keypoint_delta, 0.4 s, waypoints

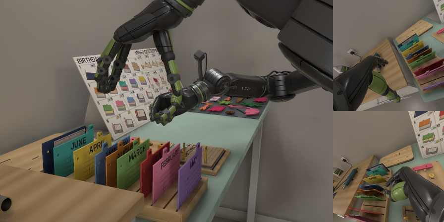R -18 223 871, -36 38 -85, -88 17 45, 1, tips 15 35 124, 16 59 126, 6 43 74, -10 40 66, -21 40 59. L -38 91 558, 0 100 0, 96 0 -29, 96, tips 15 12 123, 21 -106 124, 4 -106 125, -13 -107 122, -28 -104 102. Base. Camera 331, 0 23 97, 100 -2 0

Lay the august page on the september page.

R473532447498493497489486499t500500500i500500500m500500500r500500500l500500500 L500500500 B500500500
